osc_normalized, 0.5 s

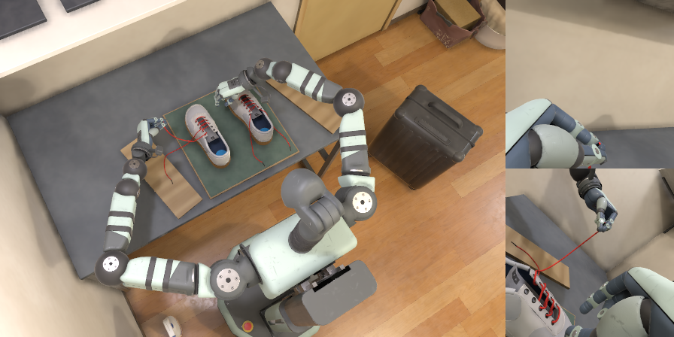R 602 -71 938, 4 30 -95, 27 91 30, 9, tips 13 24 105, 13 54 105, 5 37 62, -8 34 56. L 609 141 993, 19 -87 -46, -97 -10 -21, 0, tips 10 -36 105, 14 -42 105, 6 -38 54, -8 -36 48. Base. Camera -30 280 2260, 27 -23 -94, -51 -86 6

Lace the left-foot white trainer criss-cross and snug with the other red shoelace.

[0.000, 0.000, 0.000, 0.000, 0.000, 0.000, 0.78, 0.000, 0.000, 0.000, 0.000, 0.000, 0.000, 0.000, 0.000, 0.000, 0.000, 0.000, 0.000, -0.099, 0.001, -0.442, 0.325, -0.182, -0.417, 1.00, 0.000, 0.000, 0.000, 0.000, 0.000, 0.000, 0.000, 0.000, 0.000, 0.000, 0.000, 0.000, 0.000, 0.000, 0.000]
